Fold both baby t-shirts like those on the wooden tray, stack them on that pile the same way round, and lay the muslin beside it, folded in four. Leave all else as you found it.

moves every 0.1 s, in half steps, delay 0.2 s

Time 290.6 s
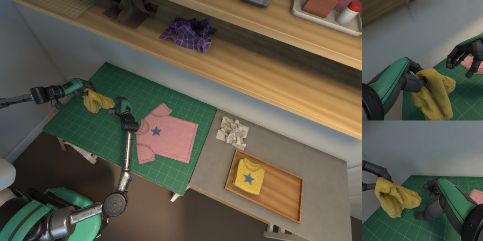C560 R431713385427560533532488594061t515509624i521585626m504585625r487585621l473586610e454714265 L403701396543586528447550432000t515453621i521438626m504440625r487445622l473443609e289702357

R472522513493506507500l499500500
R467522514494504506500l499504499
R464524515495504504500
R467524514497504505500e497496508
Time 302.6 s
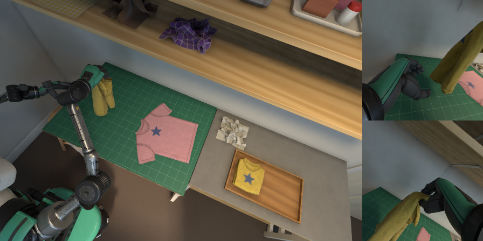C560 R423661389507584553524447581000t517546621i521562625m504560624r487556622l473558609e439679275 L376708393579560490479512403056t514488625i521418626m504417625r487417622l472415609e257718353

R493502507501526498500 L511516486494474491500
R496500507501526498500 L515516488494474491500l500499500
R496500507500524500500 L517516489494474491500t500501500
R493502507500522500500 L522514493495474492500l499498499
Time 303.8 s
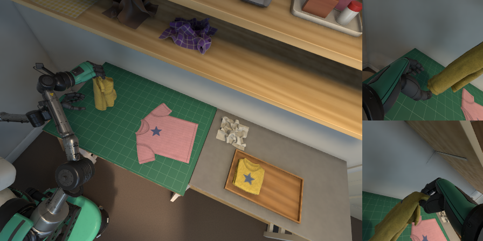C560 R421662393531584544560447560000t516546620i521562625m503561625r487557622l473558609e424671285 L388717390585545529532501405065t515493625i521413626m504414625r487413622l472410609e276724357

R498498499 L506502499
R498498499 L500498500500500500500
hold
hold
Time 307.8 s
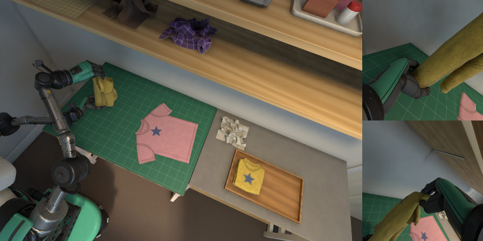C560 R421662393534584542563447557000t516546620i521562625m503561625r487557622l473558609e421670287 L410727398584543534537500407044t515481625i521422625m504422625r487425622l472423609e297727355

Lt500501500i500501500m500501500r500502500l500502500
Lt500492499i500504500m500501500r500504500l500503500
Lt501482496i500508499m500503499l500503500
Lt502474492i500513497m500507498r500503500l500503500
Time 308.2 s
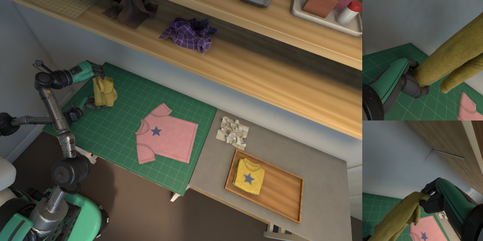C560 R421662393534584542563447557000t516546620i521562625m503561625r487557622l473558609e421670287 L410727398584543534537500407037t515478624i521427625m504425625r487427622l472426609e297727355

Lt502479493i500512497m500508498r500503500l500504500
Li500508498m500506499r500504500l500504500
Lt500494499i500506499m500505500r500504500l500504500
Lt500494499r500504500l500504500
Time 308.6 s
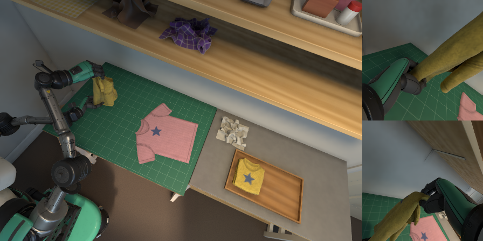C560 R421662393534584542563447557000t516546620i521562625m503561625r487557622l473558609e421670287 L410727398584543534537500407004t517454618i521439623m504433623r487432622l472430609e297727355

Lt501493498i499508498m500503500r500504500l500504500
Lt501491497i499509498m500504500r500504500l500504500
Li499510497m500504499r500503500l500503500
Lt501490496i500511497r500503500l500503500
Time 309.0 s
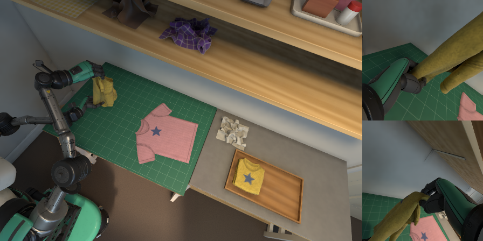C560 R421662393534584542563447557000t516546620i521562625m503561625r487557622l473558609e421670287 L410727398584543534537500407001t517454619i521438624m504437624r487437622l472435609e297727355

Lt501489495i500512496m500504499r500503500l500503500
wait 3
Lr500501500
Lt501488495i499513496l500501500
Lm501504499
hold
Lm500505499r500501500l500501500
Lt501487494i499514495
hold
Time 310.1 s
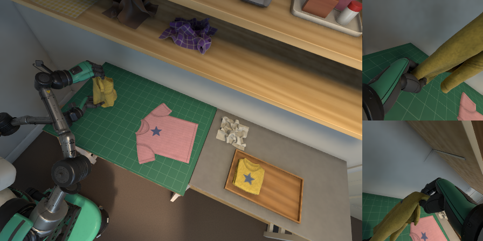C560 R421662393534584542563447557000t516546620i521562625m503561625r487557622l473558609e421670287 L410727398584543534537500407000t517454620i521439625m504440625r487443622l472441609e297727355

Lr500501500l500501500
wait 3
R501500498500496500500 L487490498499502504500
R503502495499492502500 L472482499501506510500e471482508
R504502493499488502500 L462476499501510513500e463476509
R504502493499486502500 L461474498500510514500e461476508
R504504493499486502500 L457470496499510516500t501486494
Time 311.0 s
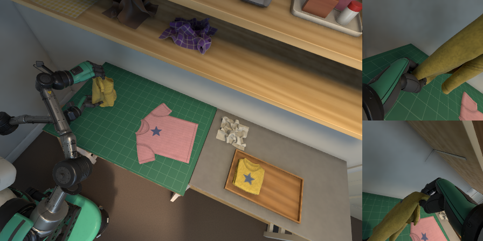C560 R421663393532585542562447558000t516546620i521562625m503561625r487557622l473558609e422671287 L407726398583545532536501407000t517454620i520439625m504440625r487444622l472442609e295726356

R507506493499486502500 L454466497500512519500
R507506490497484501500 L453464496500514522500
R508506488496482502500 L452462493502514523500i500515495m501505498
R509506487498482503500 L452458490504512524500
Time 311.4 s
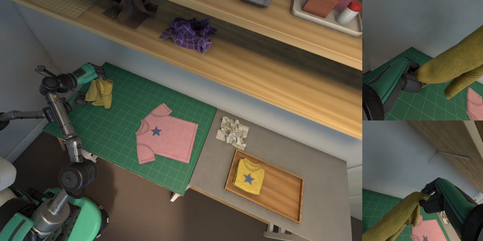C560 R422664392527585545556448565000t516546620i521562625m503561625r487557622l473558609e427673283 L398720397579555526528505404000t517453621i520438625m504440625r487444622l472442609e286721358

R510508485499482502500 L454456487504514527500r500501500
R510510485497480501500 L457454486506514528500l500501500e473456497
R511510483496480502500 L459452483506514528500
R511510483496480502500 L461452479508512529500
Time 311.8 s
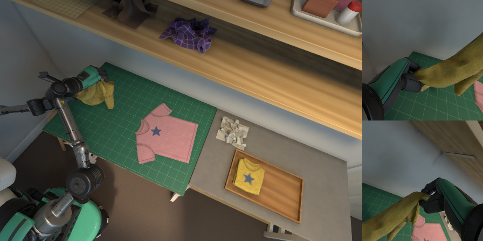C560 R423665389520586546547450573000t517546620i521562625m503561625r487557622l473558609e434676279 L388712395571568520517511402000t517454621i521438625m504440625r487444622l472442609e279714358

R511512483496478502500 L462452478508512532500
R511514483496478499500e524514475 L463450476511512531500i499515495
R512512482496480499500 L464450474511510531500
R513512480496480499500 L468452472510510528500
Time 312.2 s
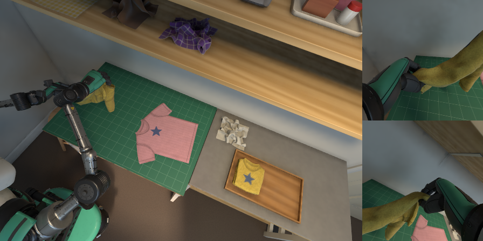C560 R425668386512588546536453580000t517546621i521562625m503561625r487557622l473558609e440679275 L379703391557580518505519402000t517454621i521438625m504440625r487445622l472443609e275705357

R513512480496482502500 L472452473511510526500t501485493m500505498e502454489
R513516480496482502500 L480454473513508528500
R511516479496482499500 L484454473513506525500i500516495
R511514479497484498500 L487460475511504524500
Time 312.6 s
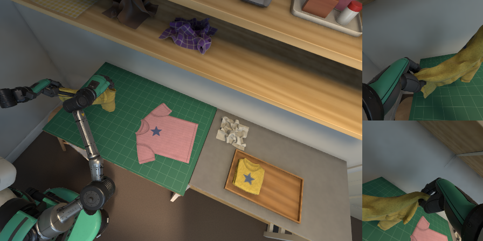C560 R428671382506589545524455586000t517546621i521562625m503561625r487556622l473558609e444683270 L371693386540589522493527404000t517454621i520439626m504440625r487445622l472443609e274697355

R510514480496486499500 L488460478512502522500
R509512482496486499500 L491462480511502519500t500484493i499516494m500506498r500501500l500501500
R509510482498488499500 L493466481511502517500
R508510484498488499500 L495470482509502515500
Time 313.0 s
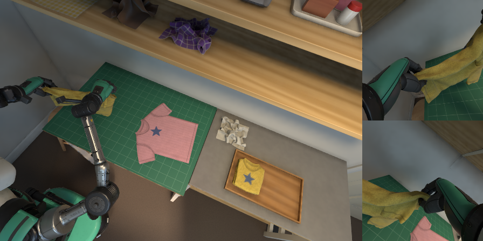C560 R430675378502590543513457590000t518546621i521562625m504560625r487556622l473558609e448686266 L368684381525592529485533407000t518454621i522439626m504441625r487445622l472443609e277689353

R509510487497490501500 L495474485508500513500
L497484491505500508500r500501500
hold
Lt500484492
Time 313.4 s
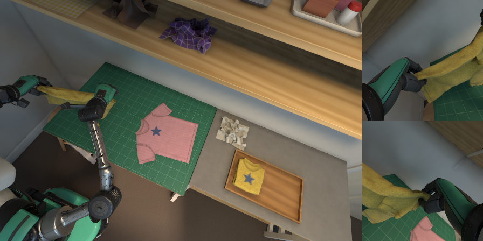C560 R432677375498591541505459591000t518546621i521562625m504560624r487556622l473558609e450689263 L366678378515593535480537409000t518454622i522439626m504441625r487446622l472444609e280684351

hold
hold
hold
hold
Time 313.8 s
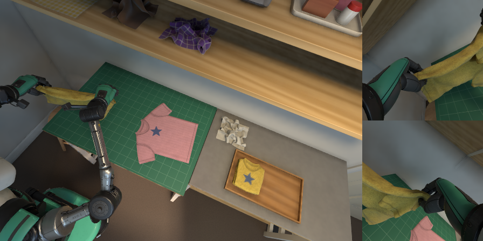C560 R432677375498591541505459591000t518546621i521562625m504560624r487556622l473558609e450689263 L366677378514593535479538410000t518454621i522439626m504441625r487447622l472444609e280683351

hold
hold
hold
hold
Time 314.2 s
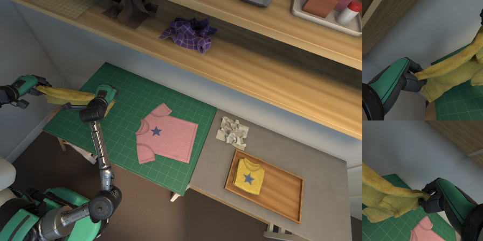C560 R432677375498591541505459591000t518546621i521562625m504560624r487556622l473558609e450689263 L366677378514593535479538410000t518454621i522439626m504441625r487447622l472444609e280683351

hold
R501504498498500499500 L496502499
R502508497497500498500 L494506498499500502500
R504512498497500498500 L491510499496498502500
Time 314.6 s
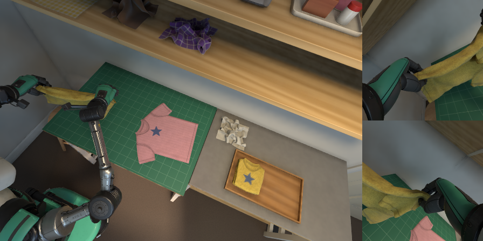C560 R432677375498591541505459591000t518546621i521562625m504560624r487556622l473558609e450689263 L366677378514593535479538410000t518454621i522439626m504441625r487447622l472444609e280683351

R504512498496500499500 L489512498496498502500
R505512496 L489510498496500502500
R502510497497500501500 L491508499
R501506498498500499500
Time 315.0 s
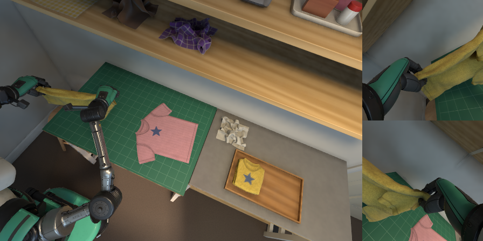C560 R433680374499592539505462592000t518546621i521562625m504560624r487556622l473558609e450690263 L364680377512593534480536409000t518454621i522439626m504441625r487447622l472444609e279684351

hold
hold
hold
hold
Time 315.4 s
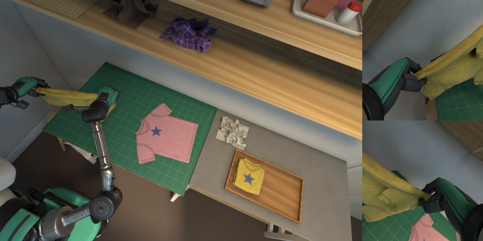C560 R433681374499593537505463593000t518546621i521562625m504560624r487556622l473558609e450690263 L363681377512594533479535409000t518454621i522439626m504441625r487447622l472444609e278685351

hold
hold
hold
hold
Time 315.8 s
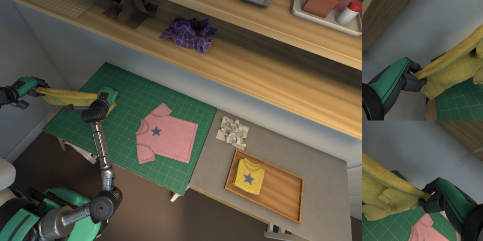C560 R433681374499593537505463593000t518546621i521562625m504560624r487556622l473558609e450690263 L363681377512594533479535409000t518454621i522439626m504441625r487447622l472444609e278685351

hold
R509506497500498500500 L507510497500498500500e501496498
R518512495498498499500 L513520494
R525518495 L518526495499498502500
R524522496496500499500 L517530496499496502500
R521524501496498499500 L517534499
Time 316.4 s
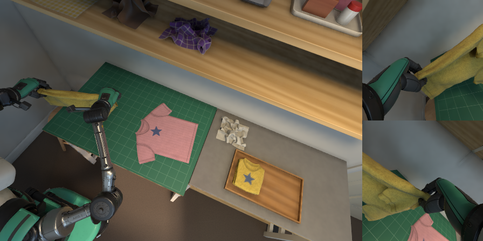C560 R435682373499593537504463593000t518546621i521562625m504560624r487556622l473558609e451691262 L364683377511594533480535408000t518454621i522439626m504441625r487447622l472444609e279684351

R515526507496498499500 L517534499500498500500
R508526513 L512536503500498500500
R505530518496500499500 L509538508
R503530525 L505538518
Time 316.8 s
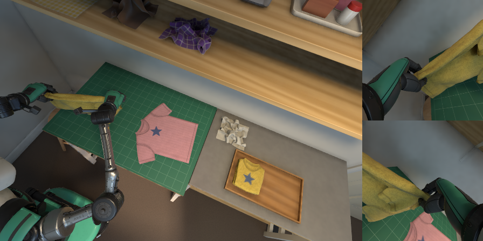C560 R439687374499594534503466594000t518546621i521562625m504560624r487556622l473558609e452693262 L368690376510594533481534408000t518454621i522439626m504441625r487447622l472444609e282687352

R500532533496500499500e490496522 L503538525497500501500
R499534538 L500540533496500499500
R498534539497500501500 L499540538496500499500e488514504
R499536538497500501500 L500540540494500501500e492516505
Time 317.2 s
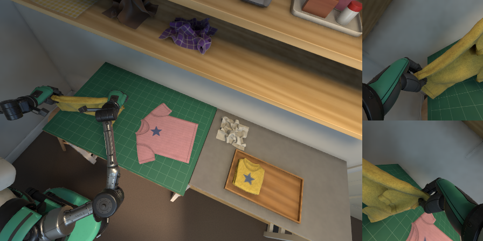C560 R440694379499595531503469595000t518546621i521562625m504560624r487556622l473558609e451694265 L370698380509594532482533407000t518454621i522439626m504441625r487447622l472444609e281691354

R499534538496500499500 L501538543494500501500e494520506
R501536539 L501540543494500501500
R501536539496502499500 L501538543
R502534537 L503538540497500501500
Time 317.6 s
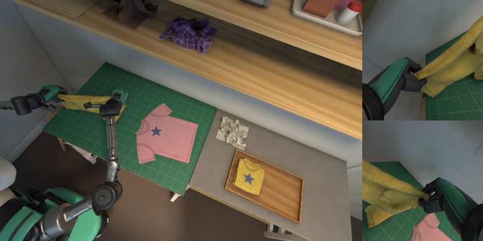C560 R440702387499596529503471596000t518546621i521562625m504560624r487556622l473558609e448695272 L370707388509596528482529406000t518454621i522439626m504441625r487447622l472444609e280695355

R502534537497500501500 L501538539496500499500
R502534537497500501500 L501538539496500499500
R500534536 L502538542497500501500
R500532533498500499500 L501536539497500501500
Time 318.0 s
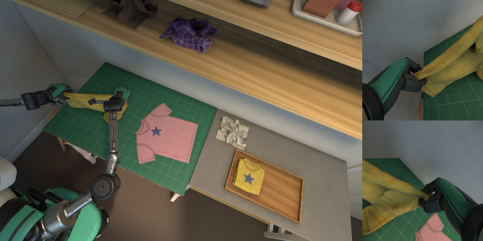C560 R441710395499597526503474597000t518546621i521562625m504560624r487556622l473558609e445697280 L370715397508597525482526405000t518454621i522439626m504441625r487447622l472444609e280700356

R501530532497500498500 L500534536
R501528532 L502532534498500499500e502510501
R501528532498500499500 L501532532497500501500l500501500
R501528527497500501500 L502528530
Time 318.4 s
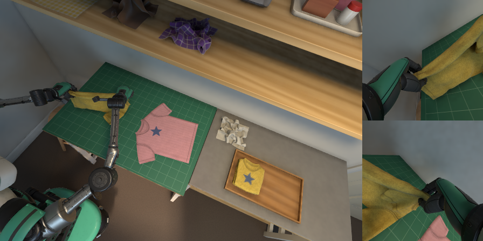C560 R441717403499597524503477597000t518546621i521562625m504560624r487556622l473558609e440699287 L370724405507597523481524405000t518454621i522439626m504441625r487447622l472444609e280704357

R501526524 L501528527498500499500
R501524524t500514494 L501524527498500499500
R500520522 L499522523
R500516519500500500500 L500520522
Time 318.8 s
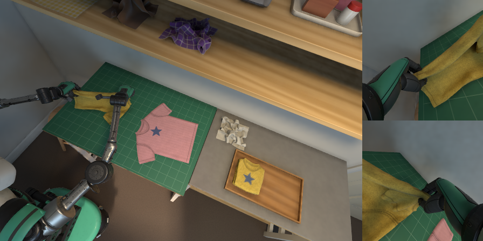C560 R441723409499598522503478598000t518546621i521562625m504560624r487556622l473558609e434701293 L371730412507598521481522404000t518454622i522439626m504441625r487447622l472445609e281706357

R502514516i500485495 L501516517500500500500
R501510510498500499500 L501510510
Rr500499500
L498498499
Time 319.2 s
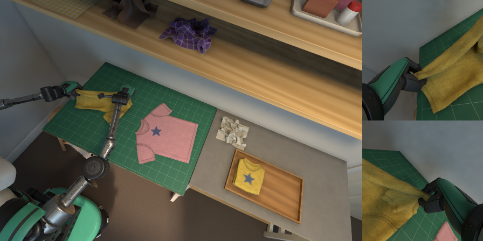C560 R441727413499598521503479598000t518546621i521562625m504560624r487556622l473558609e429703298 L371735417507598520481521404000t518454622i522439626m504441625r487447622l472445609e282708358

hold
hold
hold
hold
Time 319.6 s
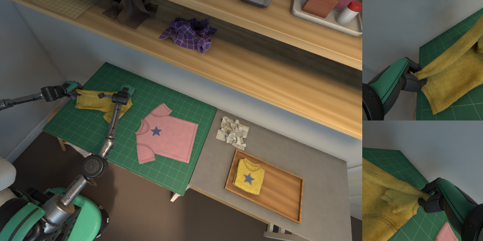C560 R441728414499598521503479598000t518546621i522562626m504560624r487556622l473558609e428703299 L371735417507598520481521404000t518454622i522439626m504441625r487447622l472445609e282708358

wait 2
R500498493503500499500 L500498493503500499500
R500498486506500502500 L499498487504500498500
R500498478507500500500 L499498483506500499500
R498496477507500500500e541498460 L499496483508500498500
R496496476509500501500 L500498481508500498500
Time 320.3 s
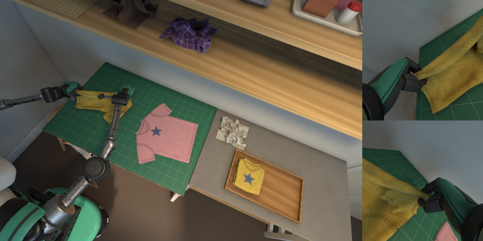C560 R441727413499597523503477597000t518546621i522562626m504560624r487556622l473558609e432704296 L371735416508597521481523404000t518454622i522439626m504441625r487447622l472445609e281709358

R497498475509500501500 L499498480508500498500e488496500
R500500471510500499500 L500498478510500499500e487494498
R500498471512500500500 L500498478511500498500
R499498468513500502500 L498498477511500498500i498517494
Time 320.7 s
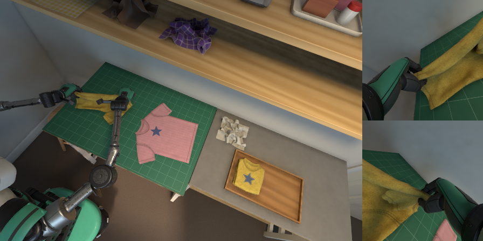C560 R441727408499596529503471596000t518546621i522562626m504560624r487556622l473558609e440704288 L371735412509596527482528406000t518454621i522439626m504441625r487447622l472445609e279709358

R497502467513500502500 L497500479511500498500
R497504467514500500500 L499502480513500499500
R498504466514500500500 L499504480513500499500
R498508466514500500500 L499504480513500499500m501506497
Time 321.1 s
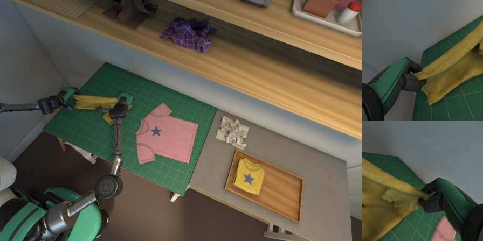C560 R441727402499593538504462593000t518546621i522562626m504560624r487556622l473558609e448706278 L371734408511593535482537409000t517454621i521439626m504441625r487447622l472445609e276709357

R498510466517500499500 L499506480514500497500
R497514465517500499500 L499508480514500497500
R497516465517498499500 L498508482514498497500
R498516466516498501500 L498508482514498497500
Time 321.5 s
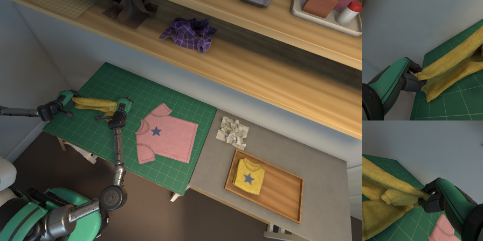C560 R441729395500588548504452588000t518546621i522562626m504560624r487556622l473558609e453709267 L371735404512589544483546413000t517454621i520439626m504441625r487447622l472445609e275710357

R499516468514500500500 L499508480514500497500
R499518468514500500500 L499510480513500499500
R496518469514500500500 L499512480513500499500
R498520470513500499500 L500512481514500497500e500504500
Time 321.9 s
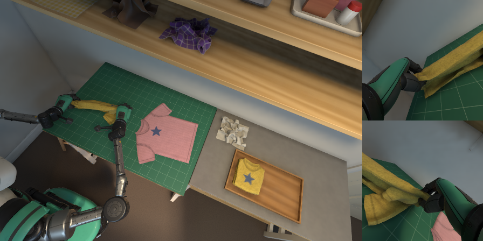C560 R440732388501581558503442581000t518546621i522562626m504560624r487556622l473558609e456713257 L370737401514583553485555418000t517453621i520439626m504441625r487447622l472445609e274712357

R497520475512500500500 L499512480514500497500e500502500
R499520480512500500500 L499512483513500499500
R498522484509498501500 L500516486510500499500
R499522490507498500500 L499516487508500498500
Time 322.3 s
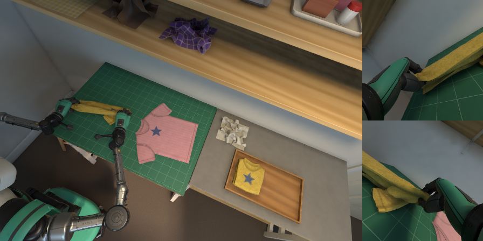C560 R440736383501575566503434575000t518547621i522563626m504560624r487556622l473558609e457719249 L370739397516577561486563424000t517453621i520439626m504441625r487447622l472445609e274714357

R499520490506500499500 L498514489508500498500
R499520490506500499500m501494498 L498514492508500498500
R500520493504500501500 L500516493506500499500
R499520497 L501516496506500499500
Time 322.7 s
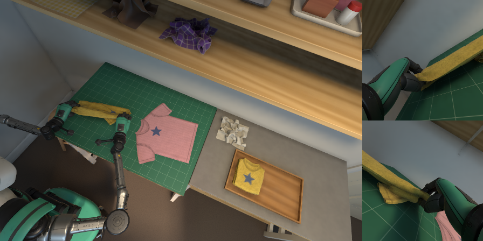C560 R440740380501571570502430571000t518547621i522563626m504560624r487556622l473558609e457724246 L370742394516573567486568428000t517453621i520439626m504441625r487447622l472445609e274716357

R498516499503500499500i498484495l500499500 L499514497
R500508500
hold
Rt500514493i500483494r500499500
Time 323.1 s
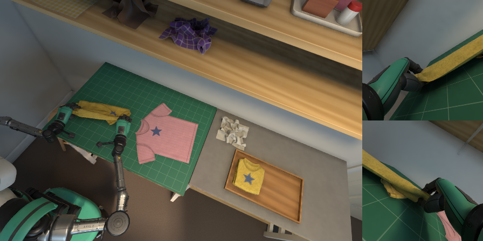C560 R440744379501570572502428570000t518547621i522563626m504560625r487556622l473558609e457727245 L370745393517570569487571431000t517453621i520439626m504441625r487447622l472445609e275718357

hold
L500500500
hold
Rt499515493
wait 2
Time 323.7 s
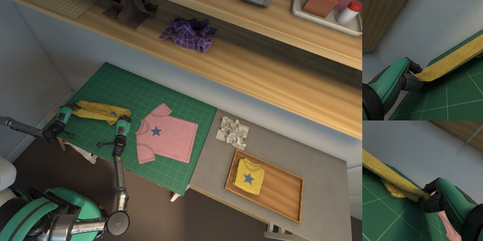C560 R440745379501569572502428569000t519546621i522562626m504560625r487555622l473557609e457728245 L370746393517570569487571431000t517453621i520439626m504441625r487447622l472445609e275718357

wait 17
R499488504497500501500 L499492502
R499478509494500501500 L498484503497500501500
R500468512494500501500e504466517 L494480506494500501500
R498468511493500500500e502466516 L494480506494500501500
R495468511e501470517 L494480506494500501500
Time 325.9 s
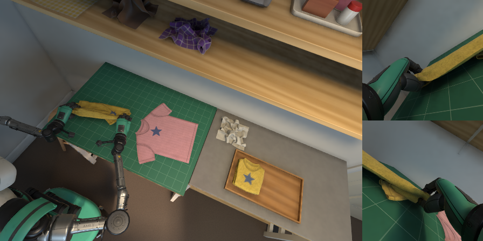C560 R440742381500571570503430571000t519546621i522562626m504560625r487555622l473557609e457726246 L370744394517571568487570430000t517453621i520439626m504441625r487447622l472445609e274718357

R492474509496500499500e500478514 L492480505
R490482508496500499500 L490488505497500501500
R487484506 L488490504
R481494497 L483496496
